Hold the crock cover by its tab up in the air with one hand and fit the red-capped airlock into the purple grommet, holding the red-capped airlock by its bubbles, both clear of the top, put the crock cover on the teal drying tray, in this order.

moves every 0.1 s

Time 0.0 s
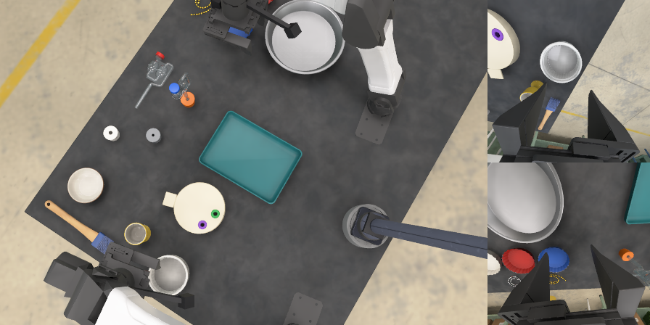C581 R502722354501600498461499408075 L446724218502600501462501407075

hold
R496502499498503500500 L500500504
R489506498496509501500 L501501511501499500494
R478510495493518501500 L500502521502498500500
R466514493490527502500 L500504532504497500495
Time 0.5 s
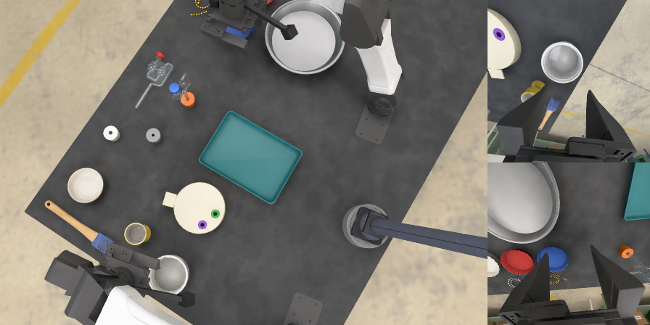C581 R500723353500600496456496410075 L447723220501600501462502407064

R457516490487535502500 L499505541505497500500
R452516488485541502500 L499506546507496500496
R449514486483544501500 L500505547507495500500
R447511486482545501500 L501503548507495501495
R445510487481546500500 L502502549506495501500
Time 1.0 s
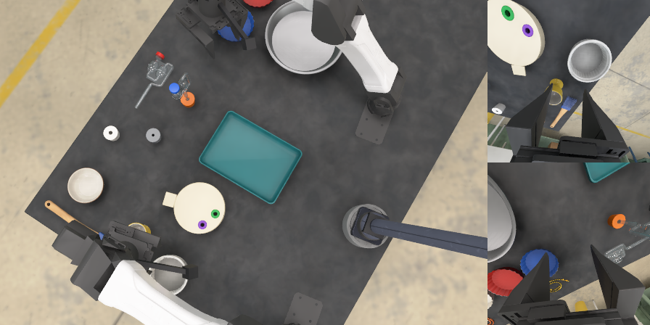C581 R483728351492598483424483438075 L448724233501600506464506407055

R445509488481546499500 L502502550506495500496
R442508489480547499500 L501504551505494499500
R440505489479547498500 L500506551505494499500
R439504490478547498500 L500509551504494498500
R438504491478546497500 L500511550504494498500
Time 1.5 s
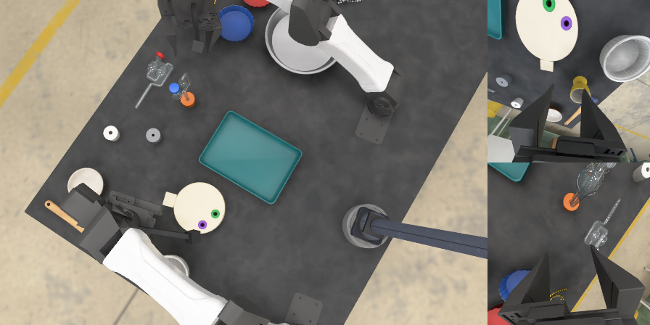C581 R463730348479594472405474485075 L447724250499599512467511406051

R440506491477545496500 L499516548504494497500
R442509491476544495500 L499522544503494496497
R450513491476541492500 L499528536502495495500
R458515490477536491500 L499532529501495494500
R467516490480529491500 L500531521500496494500
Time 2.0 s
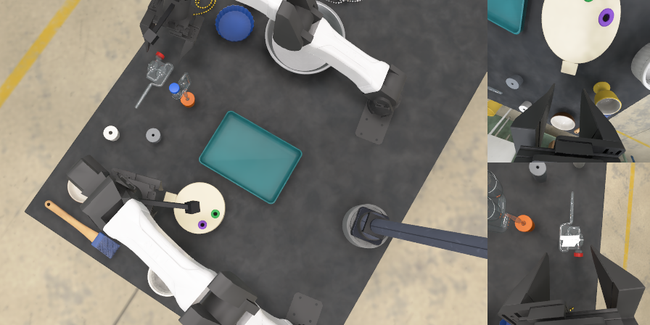C581 R446733347469588464408481534075 L447732263502599513471513405048

R477516489483522491500 L500527515500497494500
R485512491487516493500 L500521511500498495500
R489511492490511494500 L501515509
L502511508
L502507507501500498500
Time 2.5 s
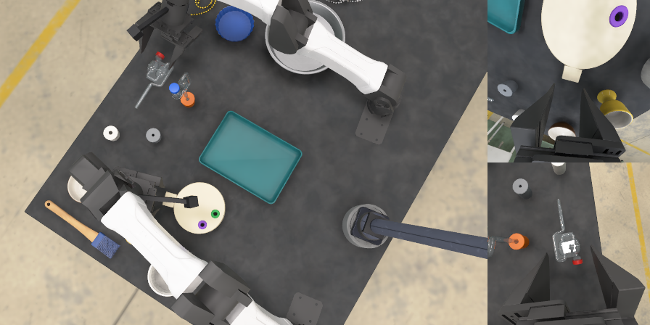C581 R441735346468586460414491550075 L447737264506599512473513404048

hold
hold
R499505493496501498500 L502507506
R500500492497500499500 L502511506500500498500
R501495491497500500500 L502515505499500497500
R501494490498500501500 L503522505498501496500
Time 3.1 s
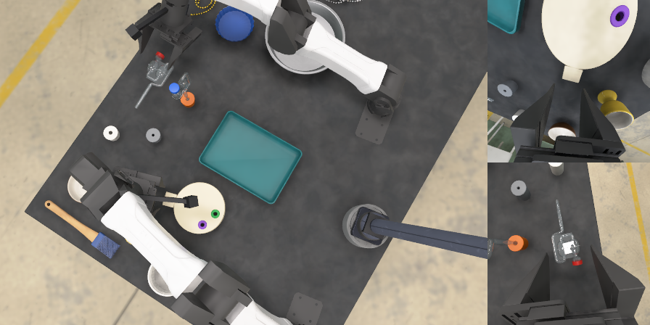C581 R441736346469585459415493552075 L447738264506599512473513404048

R501493489 L504527504496501495500
R495489489 L509529502494501493500
R490488490 L515527500491501491500
R489494491 L522519496490501491500
R490502491500500505500 L527510493490501491500
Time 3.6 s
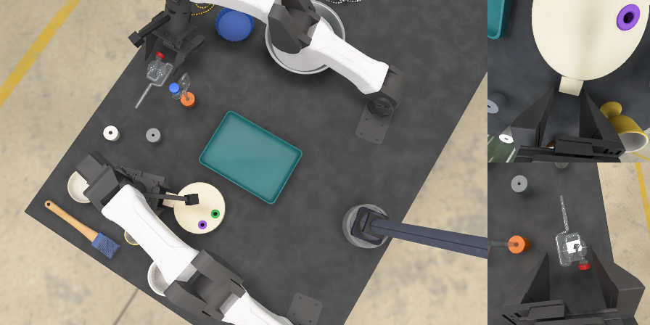C581 R443741343471586457414497551075 L449746264513599505473509404048

R491505492499500504500 L528500492492501493500
R492507493499500503500 L527494491493501494500
R494512493498500502500 L529492490494500494500
R497520492497500500500 L529489491495500495500
R498522492497500499500 L529490493495500495500
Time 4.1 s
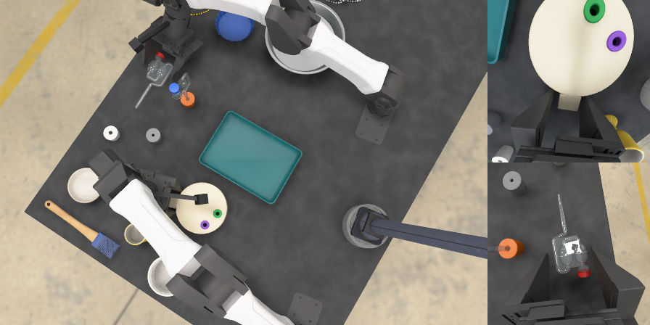C581 R442745342470585458414495551075 L456747262519598498472504404048

R498520492497500499500 L525490496496500496500
L517491499
hold
hold
R501514493497500498460 L506490500501499500460
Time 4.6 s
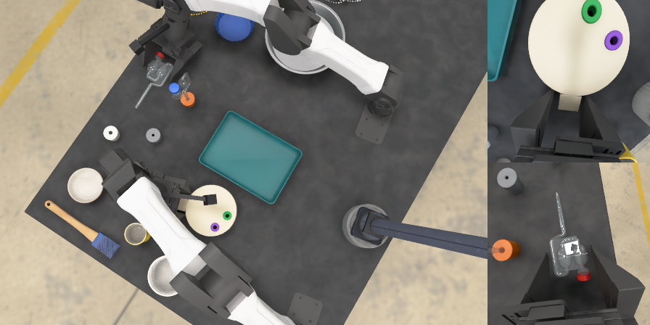C581 R441747342469585458414494552075 L461747260523597494472501404048

R501514493497500497460 L506490501501500500460
R502514492497500497460 L505490501501500500460
R501513493497500497490 L504491501501500500490
R501513493497500497490 L504491501501500500490
R501513493497500497490 L504491501501500500490
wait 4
R500501494500497501500 L501489501501502501500
R498487496503495505500 L499486502502505503500
R498468497508491511500 L497483502502510505500
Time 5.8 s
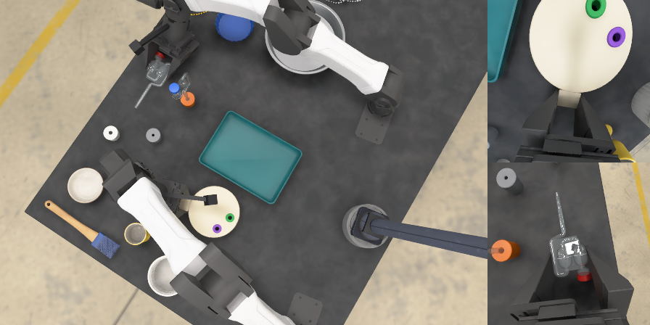C581 R441747342469585458414494551058 L462747260523597494471501404030

R499447497513486517500 L496479502502515507500
R499426496518481524500 L500476499502522508500
R498408495523477530500 L507474495500527507500
R498402491525473534500 L513472491499532507500
R501407487526470535500 L518470489499536506500
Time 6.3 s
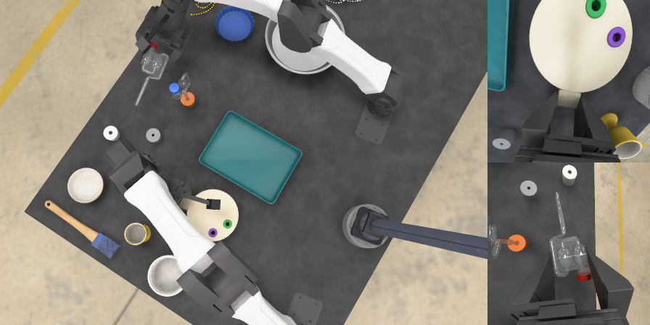C581 R441728341457583465411469533058 L462743261516598491453500412030

R508419482525468533500 L522470487498538505500
R514429480524466531500 L523471485498540505500
R520435479523465530500 L524473483497541505500
R524439477522464530500 L525474481497541504500
R528442475522462530500 L524476482497542504500
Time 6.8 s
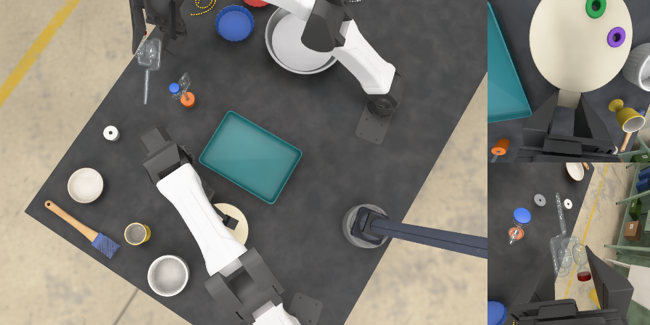C581 R445703336442575468423437491058 L472736256506599484420495440030

R529446474522461530500 L522478484498542504500
R531450471521460530500 L520481485498543504500
R535455469521459530500 L519483485498544503500
R540460466520458529500 L519484486498544503500
R544464463519458529500 L519485486498544503500
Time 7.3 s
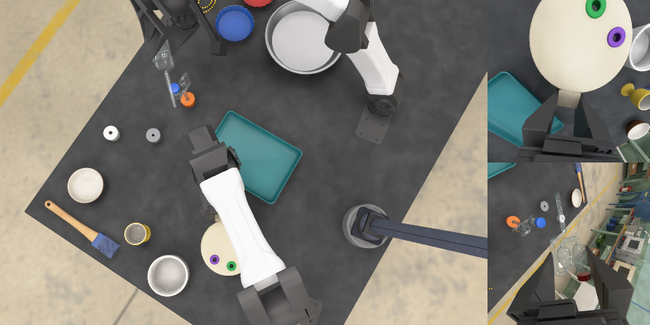C581 R455688328436565459457426449058 L483731251497598480402493484030

R547467462518457529500 L518487488498544503500
R549470460517457529500 L517490491498545503500
R551473459516457529500 L515491495497545502500
R553477457514457529500 L513493498497544502500
R557481454513457529500 L511493502496544502500
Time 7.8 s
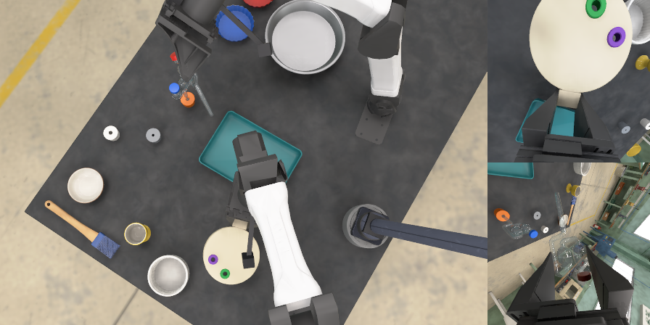C581 R470679315440557443507433426058 L492729247487597481406494533030

R559484453512457529500 L511493504495544502500
R560485452511457530500 L510493508494544503500
R559486452510458531500 L510493511493544503500
R558489453509459532500 L510494512491544503500
R557492455508460533500 L510494513488545503500
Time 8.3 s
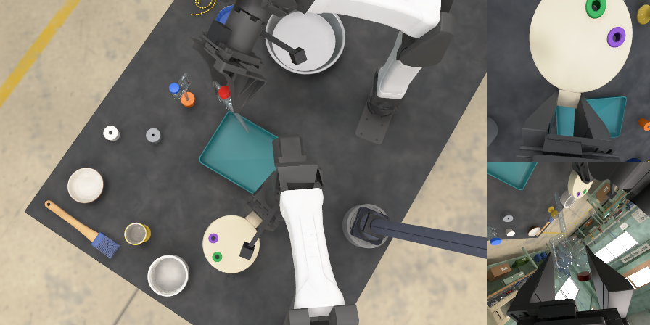C581 R490675299455550426559455433058 L498728249478596482432498574030

R554494458508461533500 L510494515486545504500
R550497462508462534500 L511494516484545505500
R544499465508464535500 L513495518483545506500
R537502469508465536500 L514496520482545506500
R528506474509468536500 L514494522483545506500
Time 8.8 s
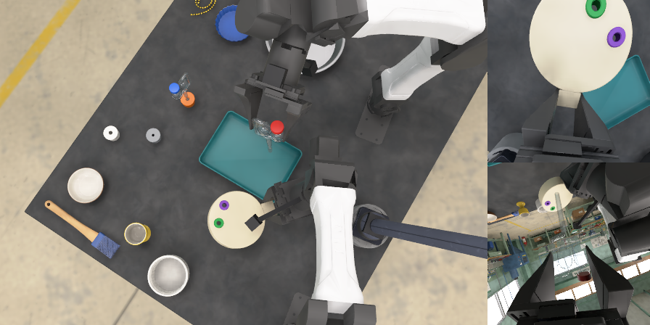C581 R507674285472545415592488463058 L504728255467593483476509597030

R518509479510471537500 L513491521485543506500
R508514486511475534500 L511488517488539506500
R500516492511479531500 L510487514492535506500
R493514497510484527500 L507486511495528505500
R490513500508489522500 L504486508498522504500
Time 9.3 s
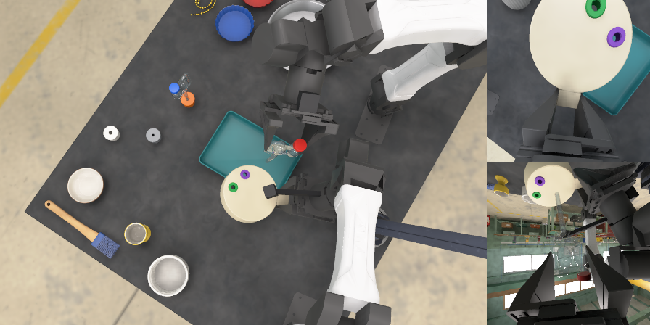C581 R512679279482547413597522491058 L511726260458590488517521596030

R491509501506492517500 L501487505500516503500
R492507501505494513500 L499488504502511503500
L499491504502508503500
hold
hold
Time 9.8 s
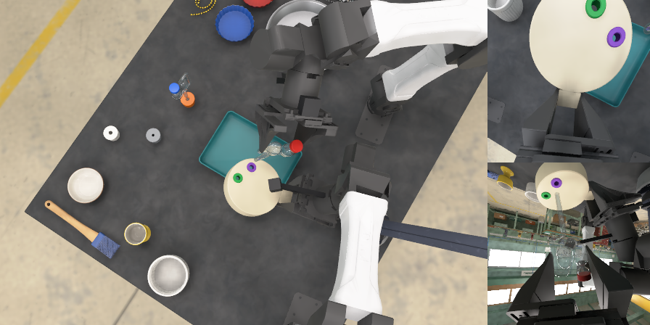C581 R510682280482548414594534499058 L511725261456589491528523593030

hold
R494509498498499501500
R490515497494498498500
R488518497493497497500
R489517496492497497500
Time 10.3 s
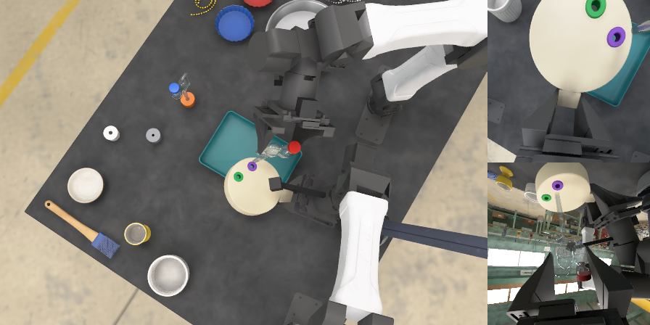C581 R509685280483547414595533499058 L512725261456589492529523593030

R490512496493497499500
hold
hold
R497498497497498502500
hold
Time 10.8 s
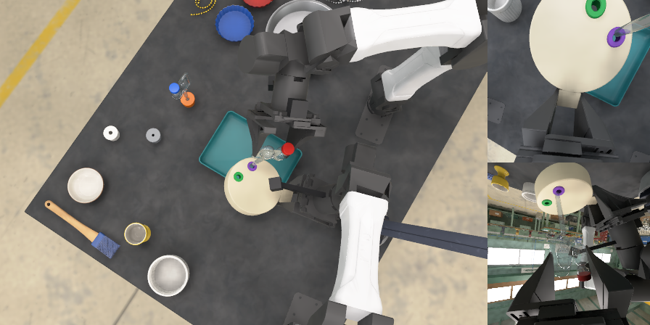C581 R507687279485544412595531499058 L512725261456589492529523593030

hold
R499499499498500500500 L498493501502502502500
R499499499499501498500 L499492501502502501500
hold
R499498499499501497500 L499491501
R499498499 L499491501503502501500
R499498499499501498500 L499490501
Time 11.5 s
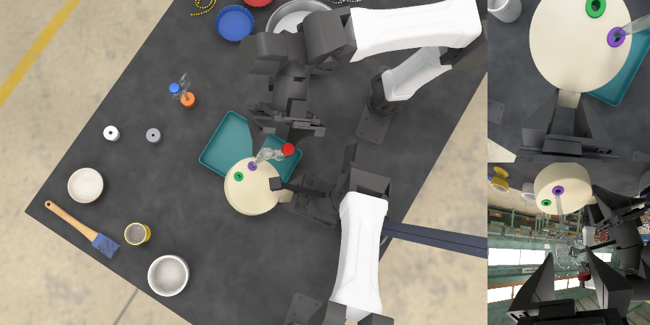C581 R507687279485544412595530499058 L512724261456589492529523593030

hold
L500489501503502501500
L500489502504503501500
L500488502
hold
hold
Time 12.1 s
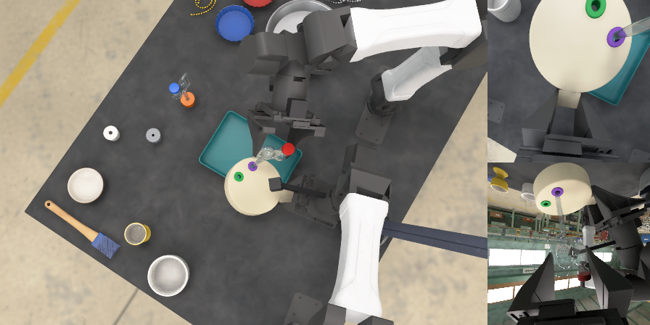C581 R507687279485544411596529498058 L512724261457590492530522593030

hold
R497501499 L497493501502501502500
R495503499500500499500 L495497500501500502500
L495498499501499502500
hold
R495504499
R495505499500500499500
R495505499500500498500
R494506499
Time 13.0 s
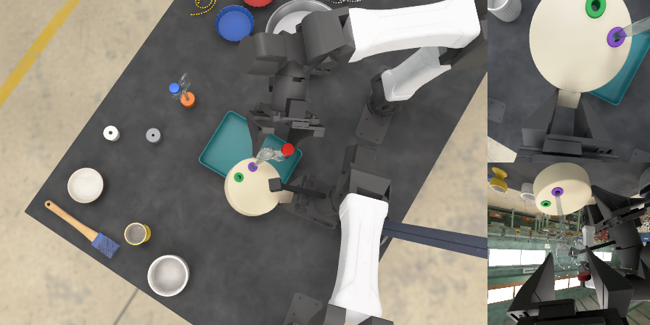C581 R507688279486544411596528499058 L511724261457590492529523593030

hold
R495505499
L496496502502500502500
hold
R496503500
R498497500500500501500 L498498501501501502500
R500492499499500503500 L499499500500501501500
R499494499 L498499501500501502500
R497498499499500501500 L495498501
R496501499500500500500 L495497501501500502500
R496505500500500498500 L495496501
R495509500501500497500 L496495503502501503500
R494512500501501495500 L495493504503501503500
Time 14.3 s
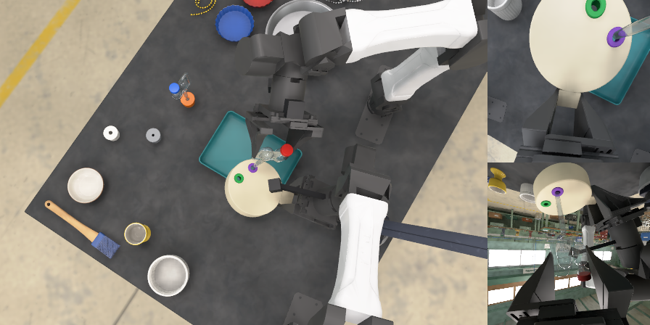C581 R507688278487543411596527499058 L512725260458590491529523593030

R494512500 L495493505
R495511501502501496500
R495510501
hold
R496509502 L493491506504501505500
R499508502502501495500 L491490504503499505500
R502508502501501494500 L489489501502498504500
R503508501501501493500 L487490500503496503500
R504508500501500493500 L486491501503496503500
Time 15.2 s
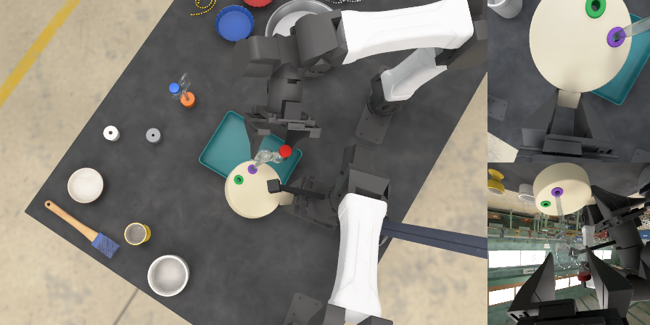C581 R507689278488543411597525499058 L511725260459591490528524593030

R504506500501500495500 L489493502
R505505500 L493494503503498502500
R505505501501501495500 L498495502503500502500
R501504502501501497500 L503494502502502502500
R498502502501501499500 L507494504503503502500
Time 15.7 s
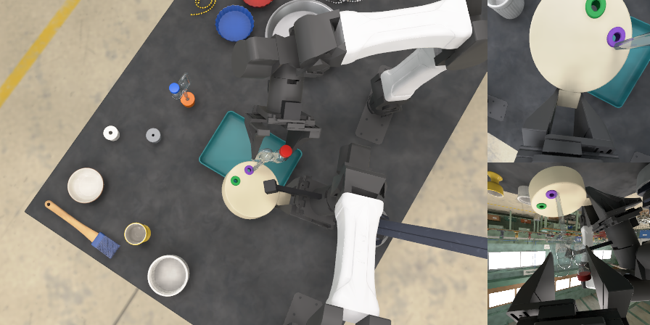C581 R507690278489544411597524499058 L511725260459591489527523593030

R497502502501501500500 L508493505503503502500
L508493505
hold
hold
hold
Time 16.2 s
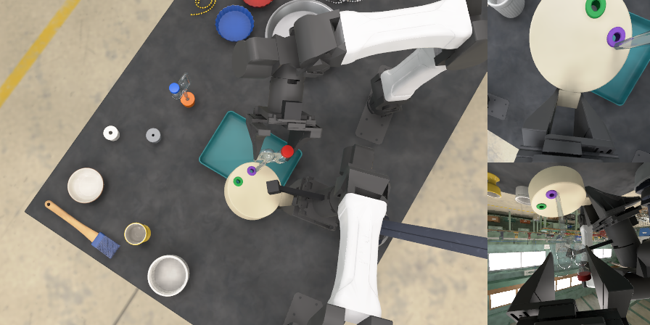C581 R508690278489543410597522499058 L512725259459591489528524593030

R497493502501500506500 L501495504503502502500
R499486501500499510500 L499496502501501502500
R499485501500498512500 L498496501
R498485501500498512500
R497488501500498511500
hold
